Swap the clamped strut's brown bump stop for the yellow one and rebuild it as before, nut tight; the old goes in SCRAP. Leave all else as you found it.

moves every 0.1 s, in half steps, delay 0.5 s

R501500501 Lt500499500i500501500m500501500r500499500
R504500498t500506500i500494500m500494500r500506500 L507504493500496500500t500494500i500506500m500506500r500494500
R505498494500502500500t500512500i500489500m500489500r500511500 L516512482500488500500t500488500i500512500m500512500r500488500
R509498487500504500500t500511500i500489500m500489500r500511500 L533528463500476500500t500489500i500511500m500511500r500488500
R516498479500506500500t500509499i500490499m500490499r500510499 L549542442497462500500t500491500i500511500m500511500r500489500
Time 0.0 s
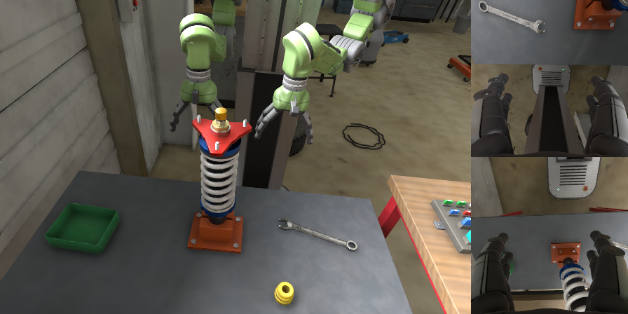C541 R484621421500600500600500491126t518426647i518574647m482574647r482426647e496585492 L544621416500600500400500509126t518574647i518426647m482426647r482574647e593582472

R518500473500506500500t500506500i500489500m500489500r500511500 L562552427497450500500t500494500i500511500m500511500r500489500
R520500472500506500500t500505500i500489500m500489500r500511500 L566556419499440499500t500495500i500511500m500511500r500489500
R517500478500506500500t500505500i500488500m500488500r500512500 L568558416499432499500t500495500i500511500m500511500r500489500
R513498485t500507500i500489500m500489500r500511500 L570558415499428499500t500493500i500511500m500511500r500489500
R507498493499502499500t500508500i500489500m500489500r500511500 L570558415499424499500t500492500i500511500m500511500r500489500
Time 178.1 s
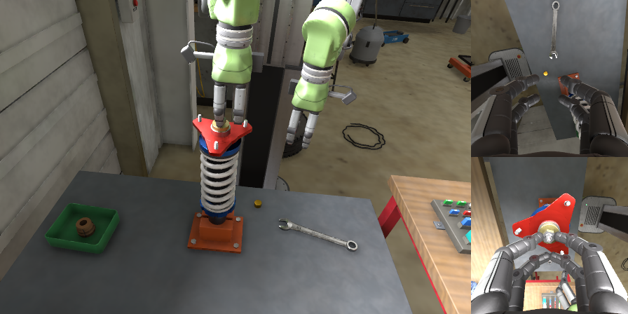C541 R504582373500600500517500599014t518484646i518514646m482506643r482494643e496540447 L548603390500600500464500407033t518524646i518476647m482476646r482524646e574567457

R482498500500618500500r500511495e491500495
R482498503500618500500t501514494i500478490m500488494r500512494e491500498
R482498505500618500500t501516493i500476489m500486493r500514493e492502501
R482498511500618500500e493502505
R485498514500618500500e493504507
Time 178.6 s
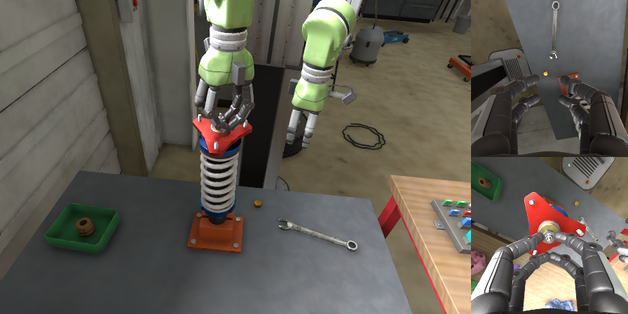C541 R501582369500600500597500525014t518485646i518515646m482506643r482495643e494541443 L548603390500600500464500407033t518524646i518476647m482476646r482524646e574567457

R487498515500618500500e495502509
R490496518500618500500e496502510
R493496520500618500500e496502510
R497498521500614500500
R500498518500594500500
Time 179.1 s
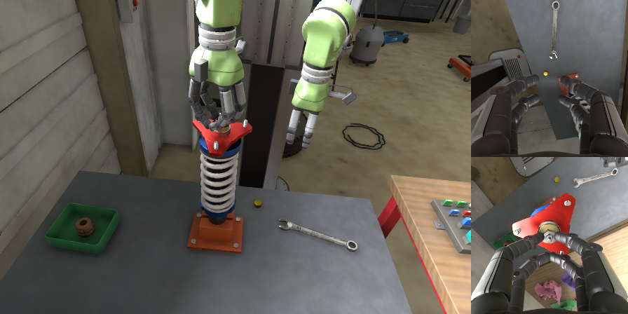C541 R496582370500600500570500428014t518485646i518515646m482506643r482495643e492541445 L548603390500600500464500407033t518524646i518476647m482476646r482524646e574567457

R501498514500570500500
R501498508501538499500
R499498504501514499500
hold
hold
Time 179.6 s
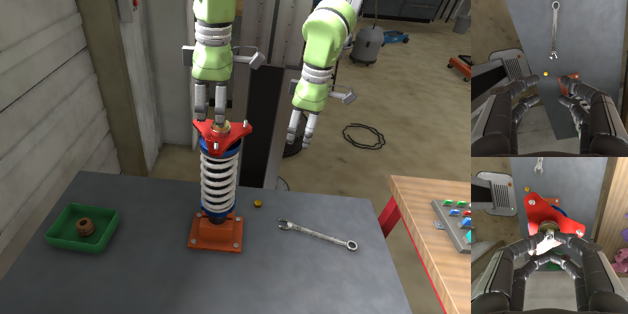C541 R495582374500600499479499402014t518485646i518515646m482506643r482495643e492544448 L548603390500600500464500407033t518524646i518476647m482476646r482524646e574567457

R499496504t500508497i500488496m500493497r500507497 L507514498
Rt500501500i500499500m500499500r500501500 L517532493
Rt500499500i500501500m500501500r500499500e500480503 L532560485e511530496
Rt500498500m500501500r500499500 L543582479
Rt500498499i500501499m500502499r500498499 L548598476
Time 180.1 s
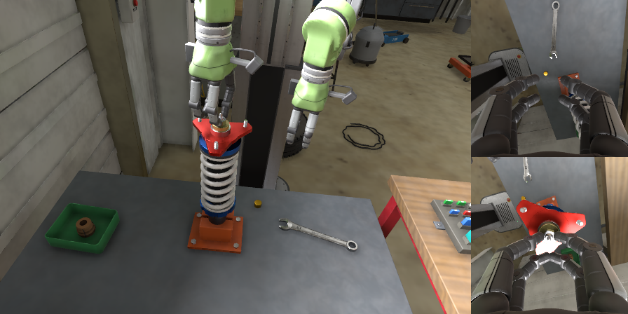C541 R495582375500600500462500407014t518485646i518515646m482506643r482495643e492545448 L548603390500600500464500407033t518524646i518476647m482476646r482524646e574567457

Rt500497500i500502500m500502500r500498500 L554606473
Rt500492500i500509500m500513502r500487502 L556606470499500501500
R501496501t500494501i500509500m500514503r500486503 L556606470
R500486503t500496500i500506500m500513502r500487502 L556606472
R500474503r500492501 L556604472
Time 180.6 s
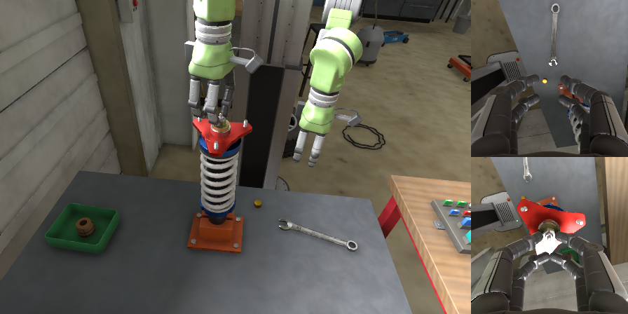C541 R495581375500600500462500407019t518483647i518517647m482508644r482493644e492542449 L555617386500600500464500407033t518524646i518476647m482476646r482524646e576573457

R509456502499496499500m500504501 L555600474e515520474
R521444500498492493500 L550594477
R548448500495482485500r500499501 L536574484
R574460498494472479500m500501500 L522548490
R595490504496460480500e524498491 L510524498500500500500
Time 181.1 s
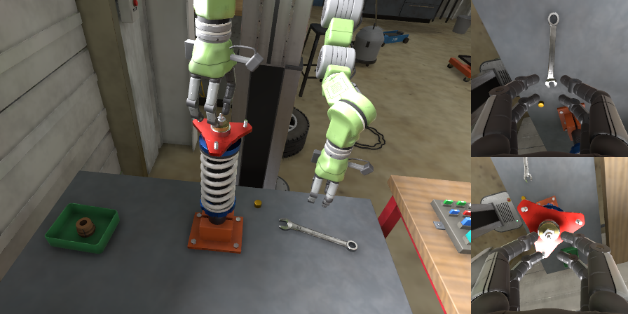C541 R495579375500600500462500407034t518475647i518526647m482523646r482478646e492541449 L570647377500600501464501407033t518524646i518476647m482476646r482524646e582583453

R604516509497452482500e531506495 L503506503500500500500
R599546521499446486500e529522504
R587566529499444489500 L500498503
R569586537501442493500
R552598543500444497500
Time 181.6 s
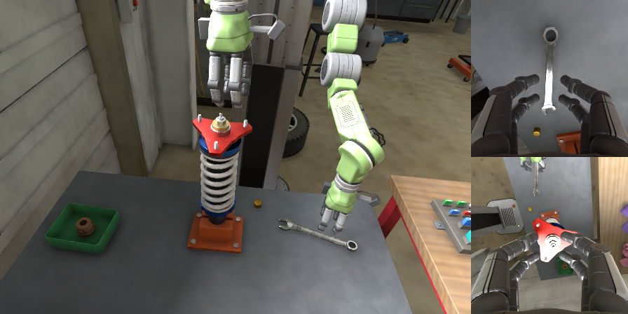C541 R510569374513599498482500402034t518475646i518526647m482525646r482475647e495535448 L578664373499600501464501407033t518524646i518476647m482476646r482524646e584585448

R538606547499446499500
R527608551497448500500
R519610551497450503500
R512610553495452506500
R507610552493454507500
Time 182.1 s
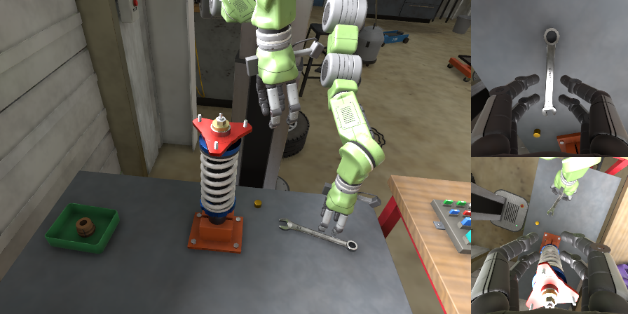C541 R530585380520598506526501404034t518475646i518526647m482525646r482475647e501542449 L579664372499600501464500407033t518524646i518476647m482476646r482524646e584586448

R503610554492458506500
R501612554491460508500
R498612554488464508500
R496606553488470508500e492546557
R495598549486476507500
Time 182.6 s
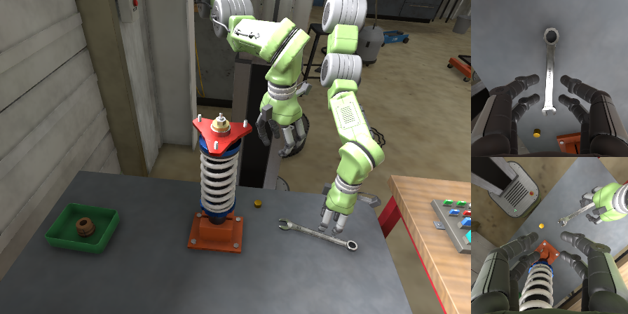C541 R537616394511599511569500428034t518475646i518526647m482525646r482475647e504560460 L579664372499600501464500407033t518524646i518476647m482476646r482524646e584586448

R495574536489482506500
R496550526492490503500
R499522513496496502500
hold
hold
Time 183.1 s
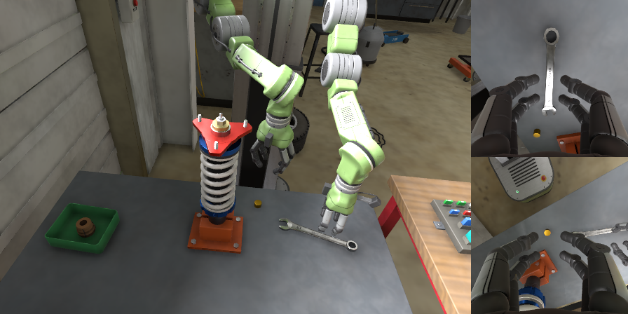C541 R536644407502600503588500452034t518475646i518526647m482525646r482475647e503574475 L579664372499600501464500407033t518524646i518476647m482476646r482524646e584585448

hold
hold
hold
L497496503
hold
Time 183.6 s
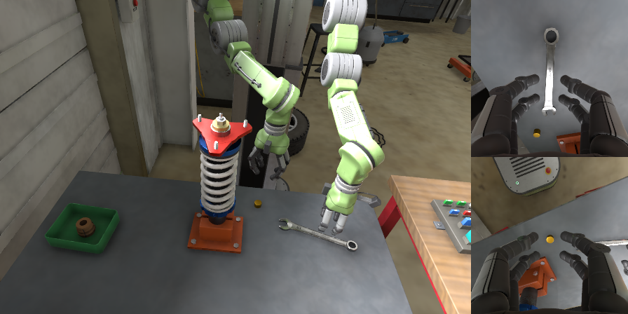C541 R536651410500600500590500456034t518475646i518526647m482525646r482475647e502577478 L579664372499600501464500407033t518524646i518476647m482476646r482524646e584585448

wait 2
L499512501
L500528500
L501546501499500499500
L501554501
L500554503
L499542501
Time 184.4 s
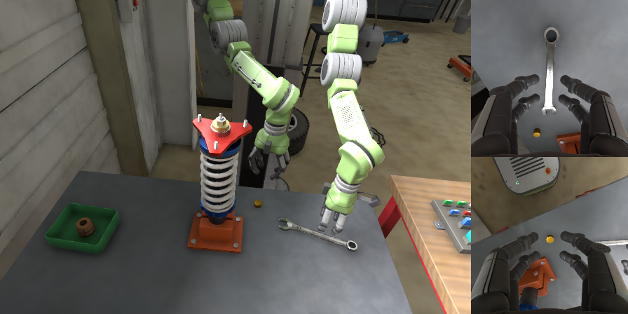C541 R536651410500600500590500456034t518475646i518526647m482525646r482475647e502577478 L578665372499600501464500407033t518524646i518476647m482476646r482524646e584585448

L499528501
L500516503
L500506503
L499502504
hold
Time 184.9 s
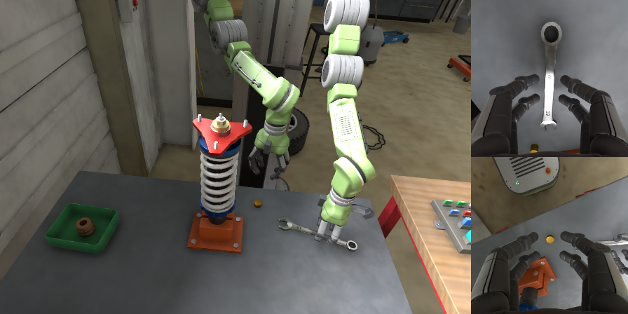C541 R536651410500600500590500456034t518475646i518526647m482525646r482475647e502577478 L579677372500600500464500407033t518524646i518476647m482476646r482524646e583585443

hold
L499508504t500495500i500504500m500504500r500496500
L500514506
L499514507500498500500
Lt500496500m500504500r500496500
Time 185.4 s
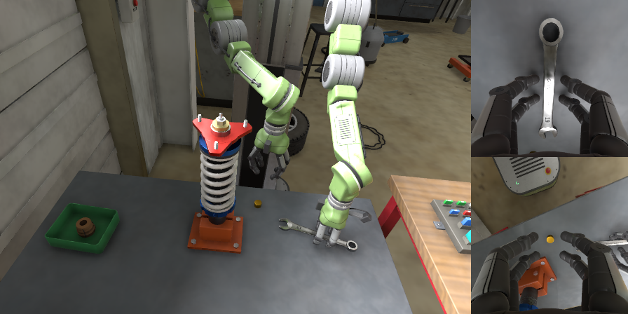C541 R536651410500600500590500456034t518475646i518526647m482525646r482475647e502577478 L579679372500600500464500407033t518524646i518476646m482476646r482524646e583584442

Lt500496500i500504500
Lt500496500i500504500m500504500r500496500
L501514508t500496500r500496500
Lt500496501i500504501m500500501r500496501
Lt500496501i500504501m500499501
Lt500495500i500504500r500496500
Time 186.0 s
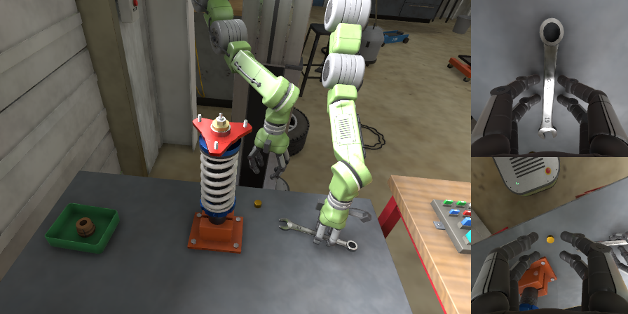C541 R536651410500600500590500456034t518475646i518526647m482525646r482475647e502577478 L579679372500600500465500406026t518519646i518478646m482478646r482521646e583584441

Lt500494499i500505500r500495500
Lt500498499i500501500r500495500
Lr500495500
Lt500493497i500509497m500508498r500492497
Lt500482492i500525489m500525490r500477488
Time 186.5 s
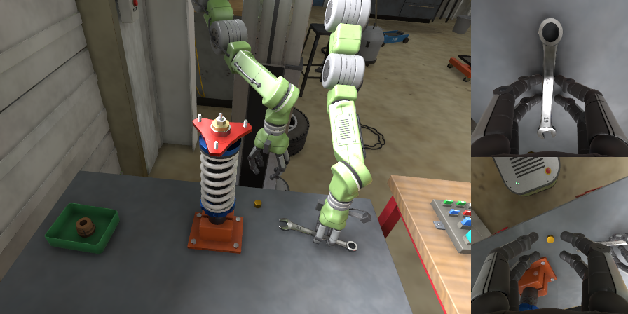C541 R536651410500600500590500456034t518475646i518526647m482525646r482475647e502577478 L578679371500600499465499406018t518515647i518481647m482479646r482516647e583584441

Lt500472485i500538478m500538480r500465477
Lt500472483i500540476m500538478r500464475
Lt500477487i500534482m500532484r500471483
Lt500483491i500530485m500529486r500472483
Lt500482490i500531484m500530485r500471482
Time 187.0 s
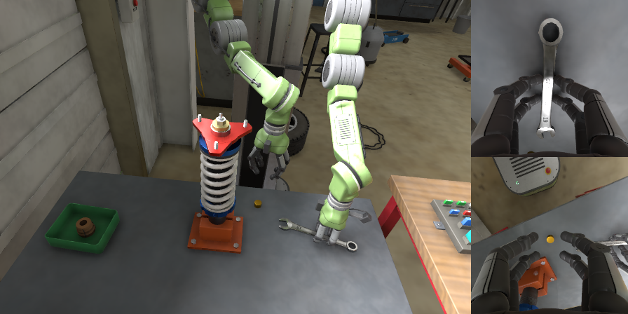C541 R536651410500600500590500456034t518475646i518526647m482525646r482475647e502577478 L578679371500600499465499406016t518513647i518482646m482479646r482512646e583584441

Lt500481490i500532483m500531484r500470481
L501514511t500480489i500533482m500532483r500469480
L501510511t500480488i500534481m500533482r500468479
L502502510t500479487i500535479m500534481r500467478
L502492510t500478487i500536479m500534480r500466477
L501476508t500477486i500537477m500535479r500465475
L499454504
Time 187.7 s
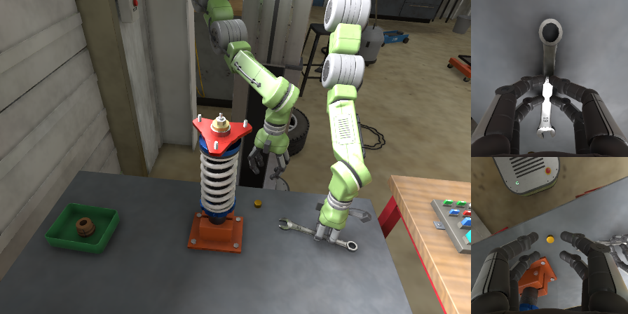C541 R536651410500600500590500456034t518475646i518526647m482525646r482475647e502577478 L578679371501600499465499406004t518506644i518486644m482484644r482508644e583584442

L497430500502500504500
L493410496502500507500
L484394488504500511500
L476386482505500512500
L470380476506500511500
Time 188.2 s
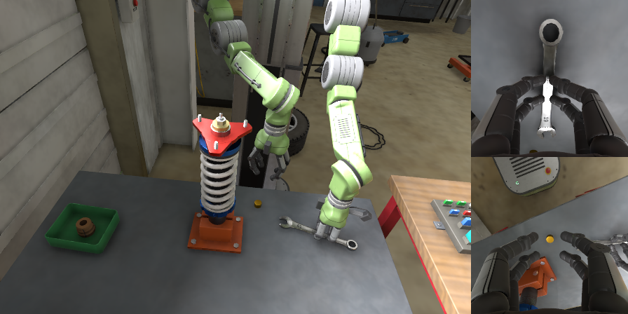C541 R536651410500600500590500456034t518475646i518526647m482525646r482475647e502577478 L579678372500600500465500406004t518506644i518487645m482485645r482508645e583585444

L467380474506500511500
L466378472505502510500
L464378474503502508500
L464376474503504505500
L464376474
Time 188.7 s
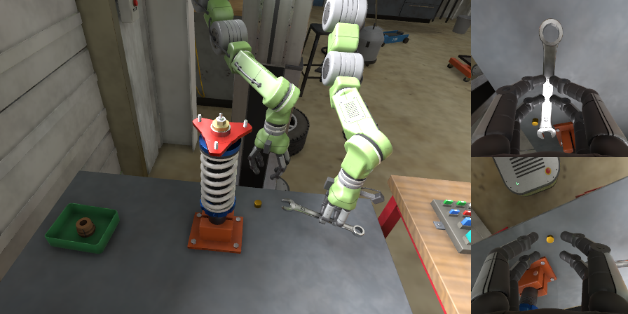C541 R536651410500600500590500456034t518475646i518526647m482525646r482475647e502577478 L576655370494600502465499406004t518506644i518487645m482485645r482508645e584583446

L464376474501504501500
L463378475500504500500
L459380477500506497500
L455384482498506493500
L441394491495506490500
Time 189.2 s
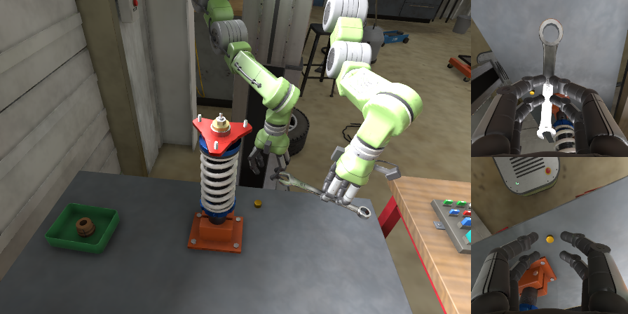C541 R536651410500600500590500456034t518475646i518526647m482525646r482475647e502577478 L566621363486599505463500407004t518506644i518487645m482485645r482508645e581569435

L428412500493506486500
L420440509493506486500
L421466513495504488500
L438486512497502492500
L460494510498502496500
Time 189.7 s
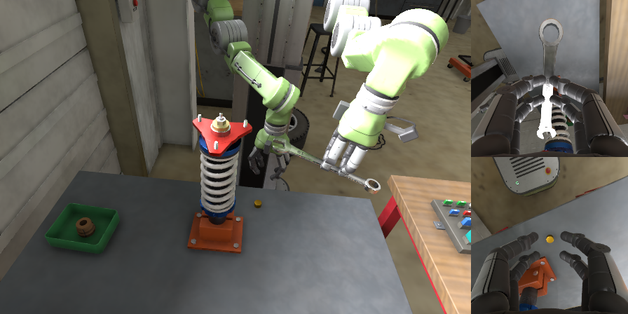C541 R536651410500600500590500456034t518475646i518526647m482525646r482475647e502577478 L558594357489599505460500408004t518506644i518487645m482485645r482508645e577553427

L476498506
L483498504
L488498505499500501500
L490498505
hold
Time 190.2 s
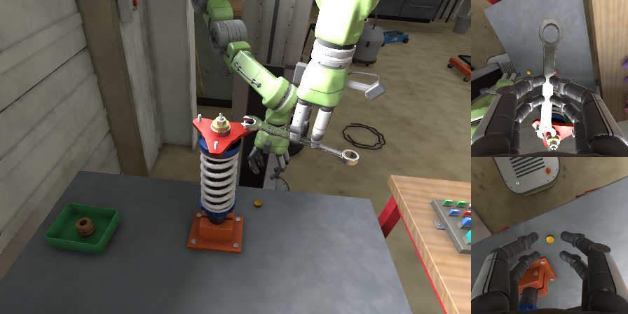C541 R536651410500600500590500456034t518475646i518526647m482525646r482475647e502577479 L538581358500600500456500410004t518506644i518487645m482485645r482508645e563543427

hold
hold
hold
hold
hold
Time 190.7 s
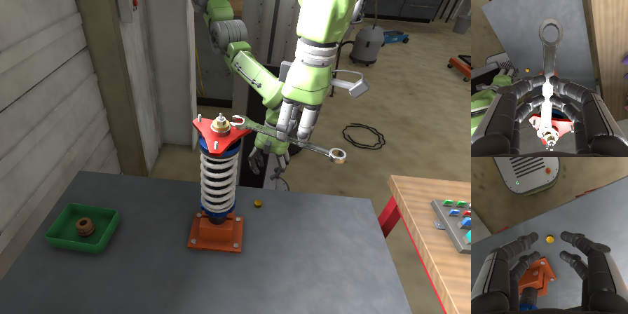C541 R536651410500600500590500456034t518475646i518526647m482525646r482475647e502577479 L535581358500600500456500410004t518506644i518487645m482485645r482508645e562543427

L502498504
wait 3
L499496504500498500500
L493496505500496500500
L489496504500494500500
L488496505
Re500502497 L490496505e496488499
L492498506e496488499
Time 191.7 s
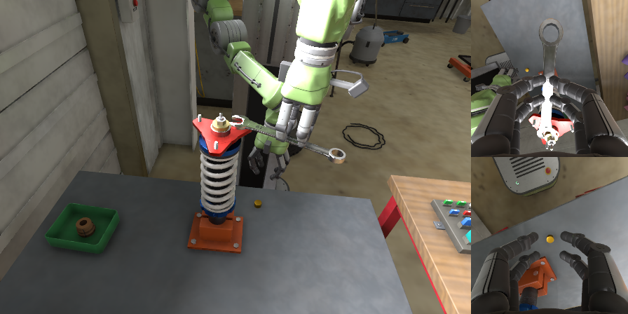C541 R536651410500600500590500456034t518475646i518526647m482525646r482475647e502577479 L535581358500600500456500410004t518506644i518487645m482485645r482508645e562543427

L493498505e494490498
Re501500496 L493498505e496492499
L493498505e494492498
Re500502497 L492498506e496494499
L490496505
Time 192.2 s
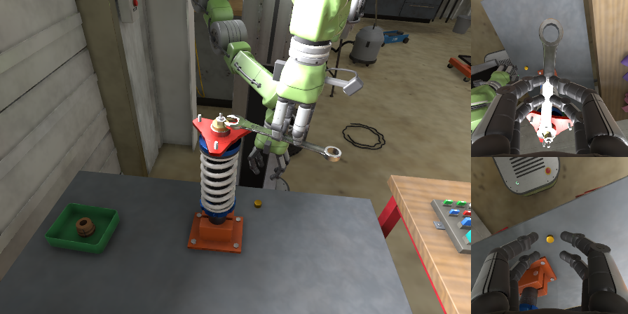C541 R536651410500600500590500456034t518475646i518526647m482525646r482475647e502577479 L532581359500600500458500409004t518506644i518487645m482485645r482508645e561541427

L493496505
L495498506
Re500502497 L493498507e497492500
Re500504497 L493498507e497488500
L491496508
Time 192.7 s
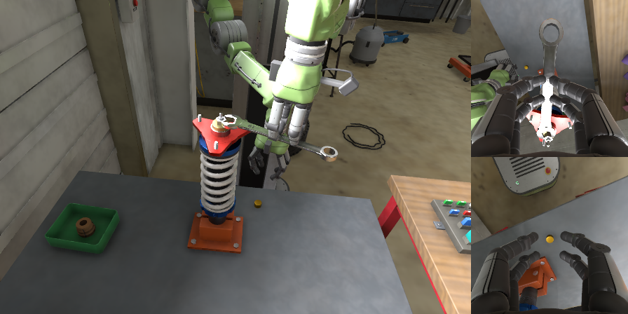C541 R536651410500600500590500456034t518475646i518526647m482525646r482475647e502577479 L530581359500600500458500409004t518507644i518487645m482485645r482508645e560540427

L488496508
L488496508
L489496506
L492498506
L496498504
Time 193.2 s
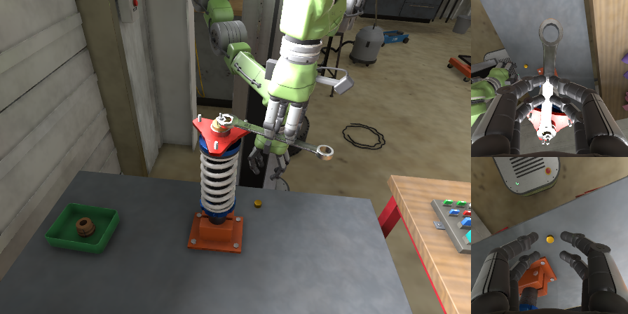C541 R536651410500600500590500456034t518475646i518526647m482525646r482475647e502578479 L529581360500600500458500409004t518506644i518487645m482485645r482508645e559539428

hold
hold
hold
hold
L497496503500502500500
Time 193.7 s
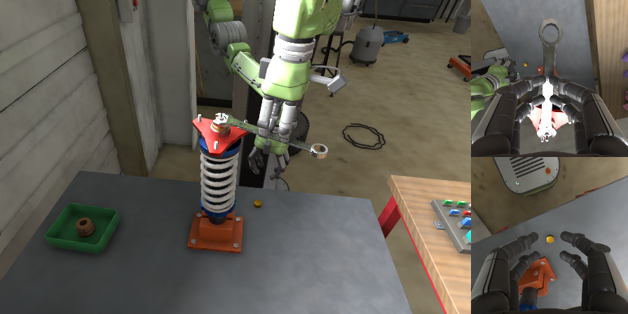C541 R536651410500600500590500456034t518475646i518526647m482525646r482475647e502578479 L527581360500600500459500409004t518506644i518487645m482485645r482508645e558539428

L496496499500506500500
L494498495500510500500
L493498493500512500500
L493498493500512500500
L493498493500512500500
L493498493500512500500
L493498493500512500500
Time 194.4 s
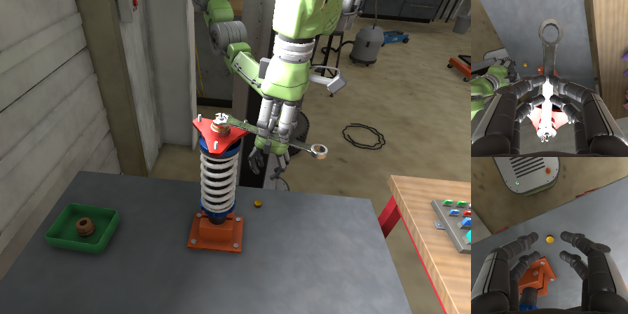C541 R536651410500600500590500456034t518475646i518526647m482525646r482475647e502578479 L526581360500600500456500410004t518506644i518487645m482485645r482508645e558538427

L493496493500512500500
L493496493500512500500
L490498494500512500500
L491498495500512500500
L491498495500512500500
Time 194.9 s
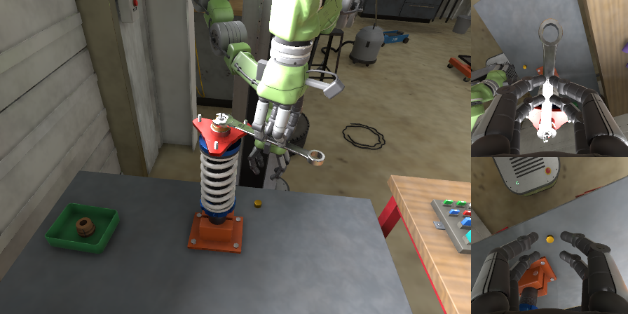C541 R536651410500600500590500456034t518475646i518526647m482525646r482475647e502578479 L525581357500600500448500414004t518506644i518487645m482485645r482508645e557537425

L490496494500512500500
L490498494500512500500
L490498494499514501500
L491496495499514501500
L490498496500512500500
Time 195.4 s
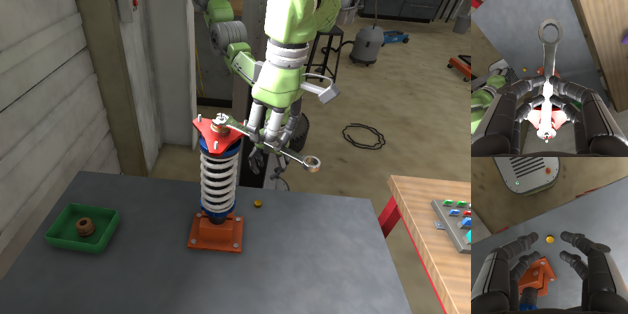C541 R536651410500600500590500456034t518475646i518526647m482525646r482475647e502578479 L523581355501600500439500421004t518506644i518486645m482485645r482508645e555534423

L490498496500512500500
L490498496500512500500
L491498498500510500500
L493496499500508500500
L493498499500506500500
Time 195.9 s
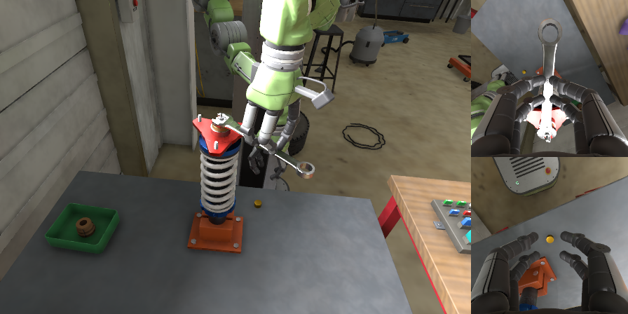C541 R536651410500600500590500456034t518475646i518526647m482525646r482475647e502578479 L521581352500600500431500427004t518506644i518486645m482485645r482508645e554532421

L493498499500506500500
L494498500499506501500
L494498500499506501500
L494498500500506500500
L494498500500506500500
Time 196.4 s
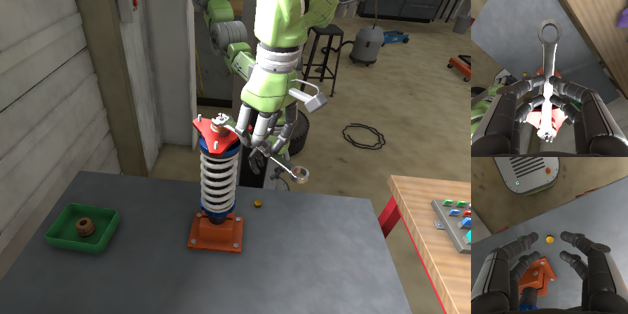C541 R536651410500600500590500456034t518475646i518526647m482525646r482475647e502578479 L519581351501600500426501433004t518506644i518486645m482485645r482508645e553530420

L494496500500506500500
L494496500500506500500
L494498500500506500500
L494498500500506500500
L493498502500506500500
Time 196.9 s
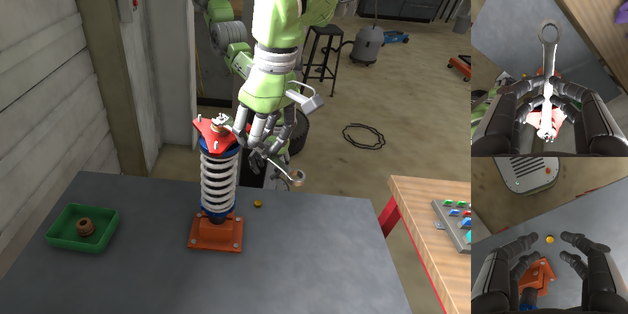C541 R536651410500600500590500456034t518475646i518526647m482525646r482475647e502578479 L518581350500600500423500437004t518506644i518486645m482485645r482508645e552529419

L493498502
L493498502501506501500e495500493
Re499492499 L493496502e497506492
L492496501499506501500
L490496499499508501500
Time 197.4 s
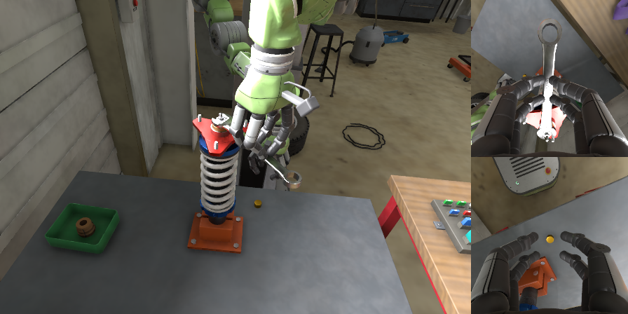C541 R536651410500600500590500456034t518475646i518526647m482525646r482475647e502578479 L517581349501600500420501440004t518506644i518486645m482485645r482508645e551527418

L497498503500500500500
hold
hold
hold
hold
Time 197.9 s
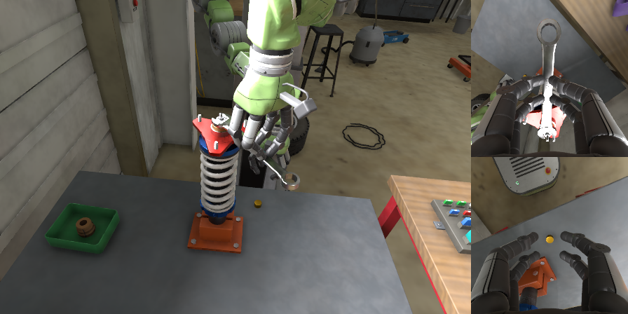C541 R536651410500600500590500456034t518475646i518526647m482525646r482475647e502578479 L517581349500600500418500443004t518505644i518485646m482485645r482508645e550529417

hold
hold
L498496506499496501500
L501496508499492501500
L504496511499490501500
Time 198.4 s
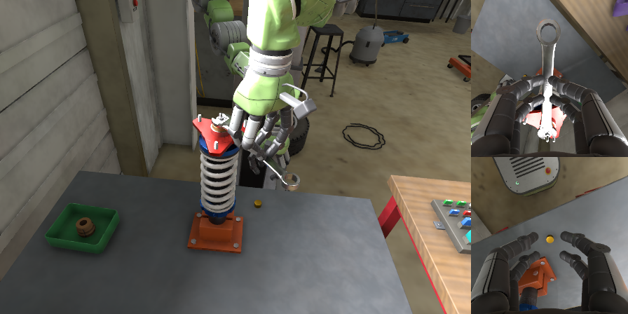C541 R536651410500600500590500456034t518475646i518526647m482525646r482475647e502578479 L517581349501600501418501442004t518505644i518485646m482485645r482508645e551529417

L505496512500488500500
L504496511
hold
L500496506
L500496503
L504496501
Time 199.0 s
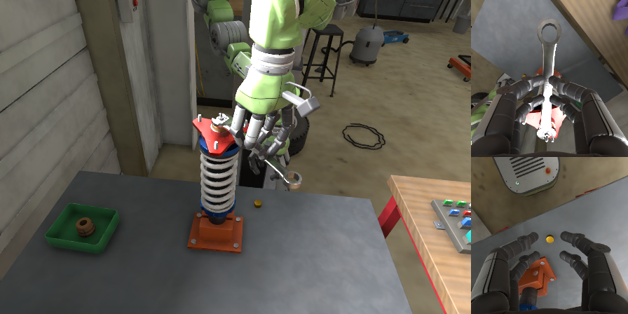C541 R536651410500600500590500456034t518475646i518526647m482525646r482475647e502578479 L518581349500600500421500439004t518505644i518486646m482485645r482508645e551531418

L508496499
L511498496
L512498495
L512498495
L511496496
L507496498
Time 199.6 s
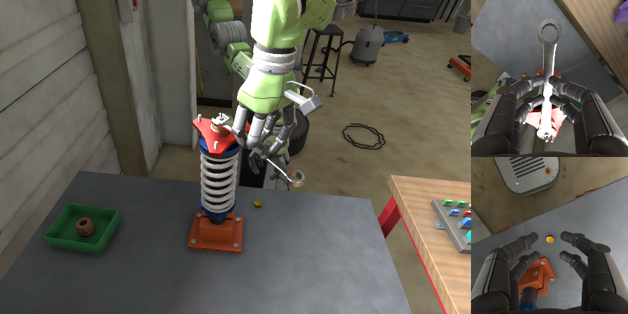C541 R536651410500600500590500456034t518475646i518526647m482525646r482475647e502578479 L518581350500600500422500437004t518505644i518486646m482485645r482508645e552531418

hold
hold
L508498499
L521498492500496503500
L546496482503494505500
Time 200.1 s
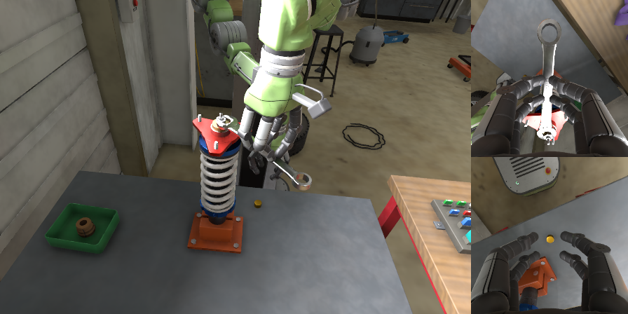C541 R536651410500600500590500456034t518475646i518526647m482525646r482475647e502578479 L521581348500600500423500437004t518505644i518486646m482485645r482508645e553530417

L570494479509490508500
L596500488513484512500
L609508500514480515500
L612530519512480513500
L601546531509480511500
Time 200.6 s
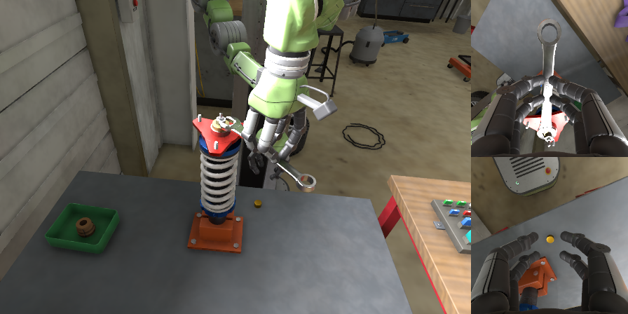C541 R536651410500600500590500456034t518475646i518526647m482525646r482475647e502578479 L524581346499600500423499436004t518505644i518486646m482485645r482508645e556530416

L589568538507480507500
L576580541504480504500
L562592541504482501500
L552598541503482500500
L544604541503484500500
